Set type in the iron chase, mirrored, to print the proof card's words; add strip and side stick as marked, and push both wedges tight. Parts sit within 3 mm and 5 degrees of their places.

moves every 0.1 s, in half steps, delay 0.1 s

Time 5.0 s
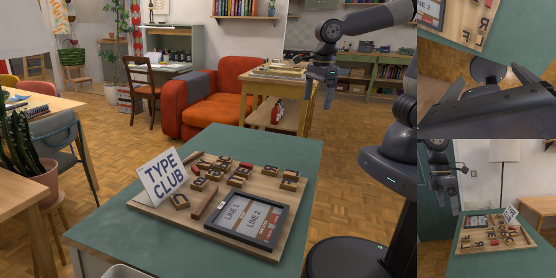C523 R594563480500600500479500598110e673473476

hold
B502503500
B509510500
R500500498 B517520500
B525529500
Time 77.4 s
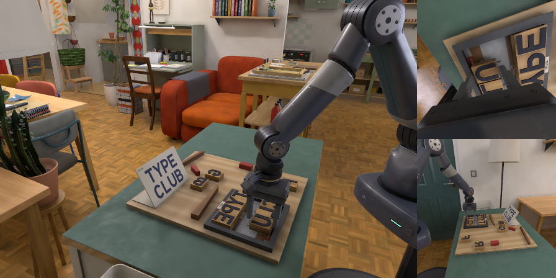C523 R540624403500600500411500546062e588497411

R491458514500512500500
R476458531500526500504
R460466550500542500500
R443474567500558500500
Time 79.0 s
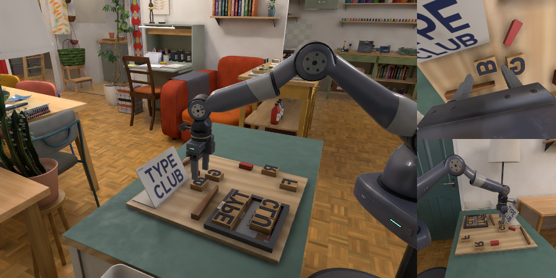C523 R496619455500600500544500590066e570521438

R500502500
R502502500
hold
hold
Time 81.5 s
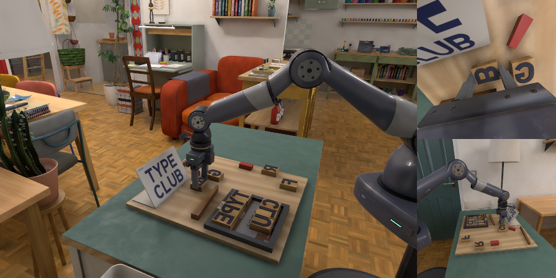C523 R496628454499600500545500589055e568526439

R502480500500498500500
R506466494500496500500
R511456485500490500500
R522454465500476500500
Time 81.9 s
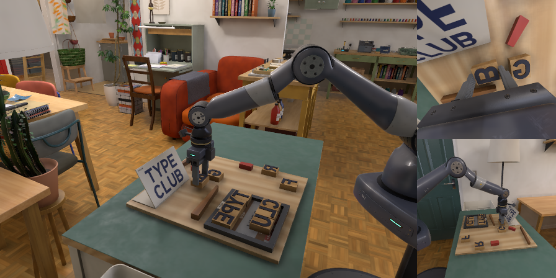C523 R497623453500600500543500590055e569524438

R535458444500460500500
R550466421500444500500
R561476403500430498500
R567486395500424498500
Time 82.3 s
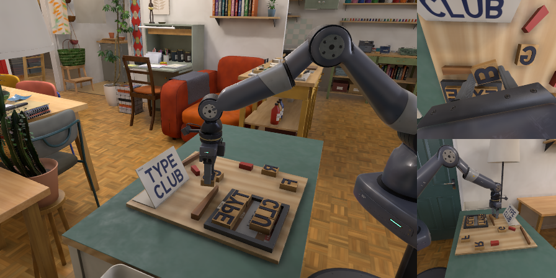C523 R505615440499600501509500600055e575511432

R569492392500422500500
R571498390500422500500
R569504392500424498500
R565508397498424498500
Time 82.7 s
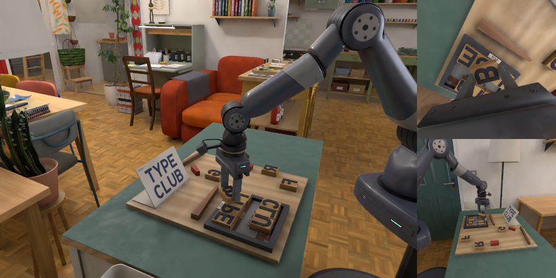C523 R520614416499600501452499588055e584500420

R563512401498426500500
R552512419498440500500
R539512440500456500500
R524510465500474500500
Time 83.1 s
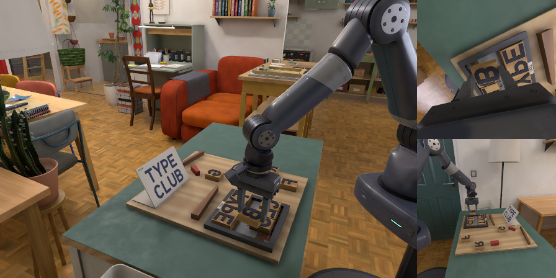C523 R532617396499600500415499553055e589496409

R511508485498488500500
R504508496
R502506500
R502504502
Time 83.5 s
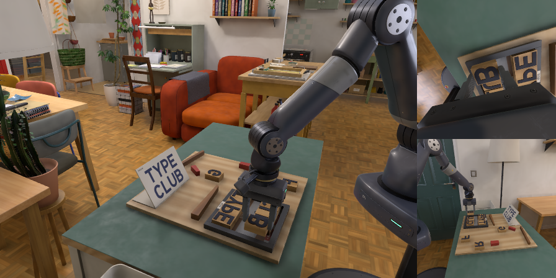C523 R535619392499600500411500546055e589496406

hold
R500500502
hold
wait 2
R502502502
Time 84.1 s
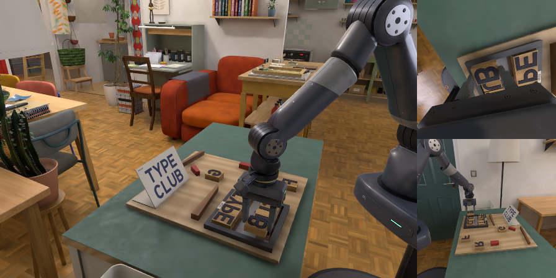C523 R534620392499600500411500546055e589497406

R502508502502500500500
R502512506
R504514508
R506512510
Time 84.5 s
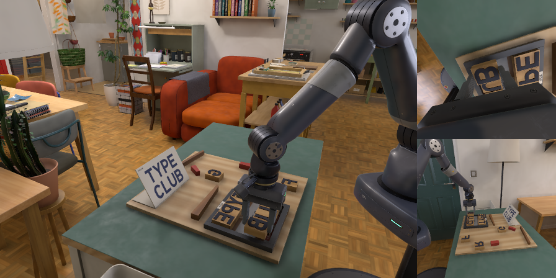C523 R535622393499600501411499546055e588498406

R506508510
R504508506
R502508504
R502512502
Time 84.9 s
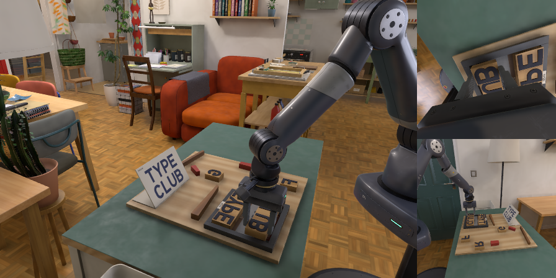C523 R536624394499600500411499546055e587498407

R502514502
R502510500
R500506500
hold
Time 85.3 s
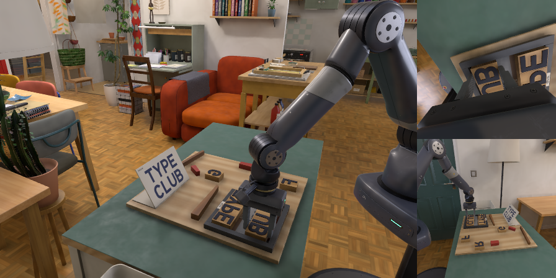C523 R536627394500600501411499546055e585500406

R500500502500500500500
hold
hold
R502500502500500500510
R502500502500500500507
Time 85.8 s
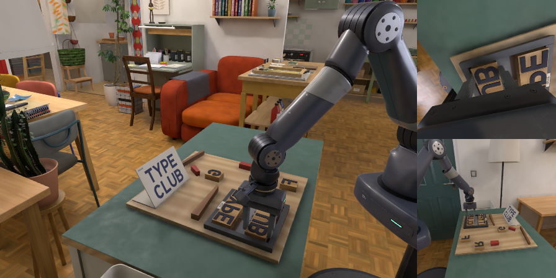C523 R536627395500600500411500546055e585500406

hold
R500500500
R500498500
R500492500
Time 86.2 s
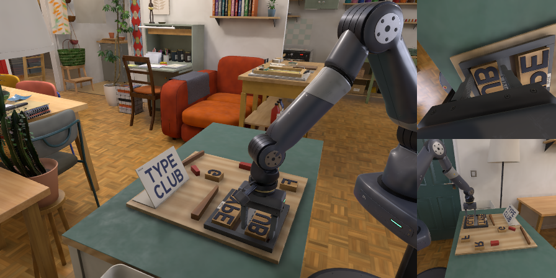C523 R536627395500600500411500546065e585500406

R502484502
R502472502
R500462504
R495456518
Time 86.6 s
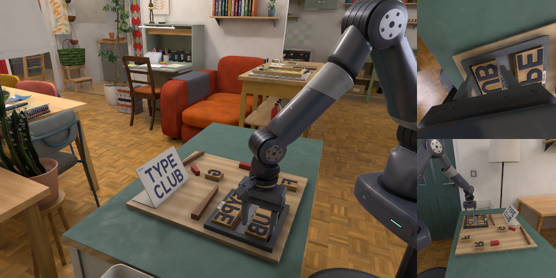C523 R536623395500600500411500546062e587499407

R486458537502502502463
R473466565504504504500
R462476590504504506500
R451482611504504508500
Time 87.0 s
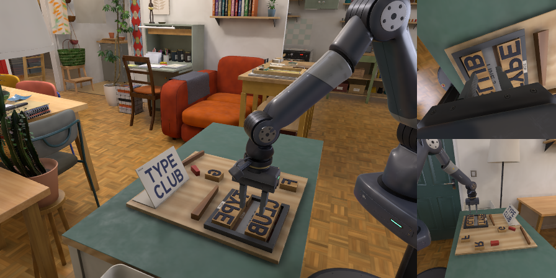C523 R531615405498600502412497547039e590495411

R448486621504504508500
R448488623504504508500
R446490625506504508500
R444492625506504508500
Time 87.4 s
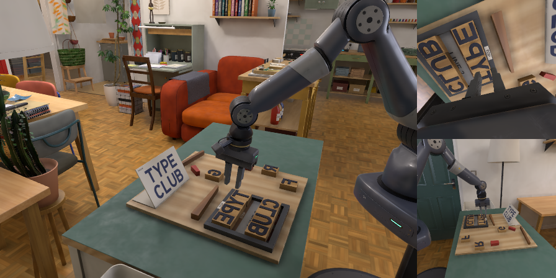C523 R519612431492600505414491550025e587497423

R444496625506504508500
R446502623506504508500
R446508623504506510500
R448512621504506510500
